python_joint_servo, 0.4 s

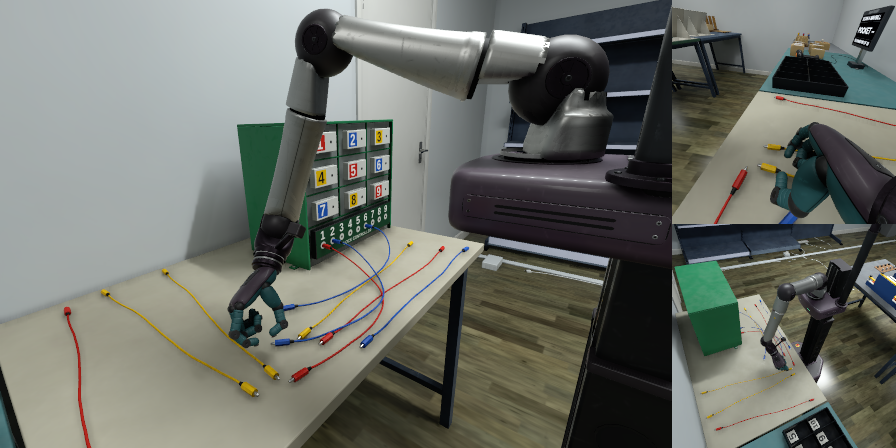R joints -21 77 -2 83 -110 -55 69, 398 294 47, -51 11 -85, 16 99 3, 11, tips 17 28 106, 17 66 108, 7 44 74, -10 40 66, -21 40 59. Torso joints 865. Base. Camera -9 576 418, 61 -73 -31, -77 -63 -3
arm.servo_j([-0.365, 1.339, -0.029, 1.443, -1.914, -0.953, 1.211])
arm.gripper.move(0.011)
arm.move_thumb(0.017, 0.028, 0.106)
arm.move_index(0.017, 0.066, 0.108)
arm.move_middle(0.007, 0.044, 0.074)
arm.move_ring(-0.010, 0.040, 0.066)
arm.move_little(-0.021, 0.040, 0.059)
torso.move(0.865)
base.move(0.000, 0.000, 0.000)

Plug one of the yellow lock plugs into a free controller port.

arm.servo_j([-0.369, 1.354, -0.026, 1.438, -1.904, -0.938, 1.198])
arm.gripper.move(0.012)
arm.move_index(0.017, 0.065, 0.108)
